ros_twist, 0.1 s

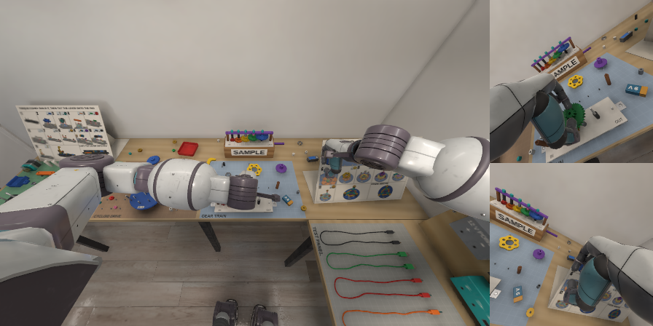R 546 -230 228, 0 0 -100, 100 0 0, 10, tips 24 37 133, 26 80 135, 9 54 93. L 467 47 98, 1 0 -100, -99 -15 -1, 12, tips 24 -32 134, 27 -75 135, 9 -55 83. Base. Head 9 50. Camera 123 11 711, 64 10 -76, 15 -99 0

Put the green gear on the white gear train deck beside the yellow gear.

right_twist: {linear: {x: 0.000, y: 0.000, z: 0.000}, angular: {x: 0.00, y: 0.00, z: 0.00}}
right_gripper: {position: 0.010}
right_thumb: {thumb_x: 0.000, thumb_y: 0.000, thumb_z: 0.000}
right_index: {index_x: 0.000, index_y: 0.000, index_z: 0.000}
right_middle: {middle_x: 0.000, middle_y: 0.000, middle_z: 0.000}
left_twist: {linear: {x: 0.018, y: 0.006, z: -0.040}, angular: {x: 0.16, y: 0.11, z: 0.00}}
left_gripper: {position: 0.010}
left_thumb: {thumb_x: 0.000, thumb_y: 0.000, thumb_z: 0.000}
left_index: {index_x: 0.000, index_y: 0.000, index_z: 0.000}
left_middle: {middle_x: 0.000, middle_y: 0.000, middle_z: 0.000}
cmd_vel: {linear: {x: 0.000, y: 0.000}, angular: {z: 0.00}}
head: {pan: 0.00, tilt: 0.00}
